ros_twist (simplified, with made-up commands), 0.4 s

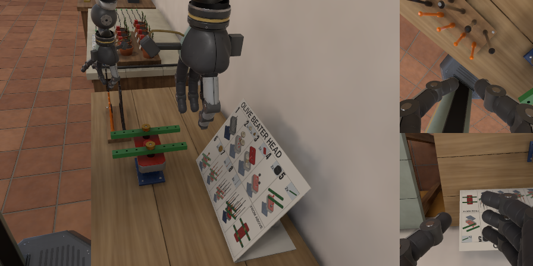R 505 -356 478, -1 1 -100, 0 100 1, 34, tips 0 -26 145, 23 25 147, 0 26 147, -23 25 147. L 362 223 255, -6 9 -99, 57 -81 -10, 17, tips 0 18 145, 23 -103 129, 0 -17 147, -23 -102 129. Base. Camera 356 -762 746, 29 76 -59, 95 -30 8

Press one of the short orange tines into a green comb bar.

right_twist: {linear: {x: 0.000, y: 0.000, z: 0.000}, angular: {x: 0.00, y: 0.00, z: 0.00}}
right_gripper: {position: 0.034}
right_thumb: {thumb_x: 0.000, thumb_y: 0.000, thumb_z: 0.000}
right_index: {index_x: 0.000, index_y: 0.000, index_z: 0.000}
right_middle: {middle_x: 0.000, middle_y: 0.000, middle_z: 0.000}
right_ring: {ring_x: 0.000, ring_y: 0.000, ring_z: 0.000}
left_twist: {linear: {x: -0.002, y: -0.002, z: -0.045}, angular: {x: 0.00, y: 0.00, z: 0.00}}
left_gripper: {position: 0.018}
left_thumb: {thumb_x: 0.000, thumb_y: 0.000, thumb_z: 0.000}
left_index: {index_x: 0.000, index_y: 0.000, index_z: 0.000}
left_middle: {middle_x: 0.000, middle_y: 0.000, middle_z: 0.000}
left_ring: {ring_x: 0.000, ring_y: 0.000, ring_z: 0.000}
cmd_vel: {linear: {x: 0.000, y: 0.000}, angular: {z: 0.000}}
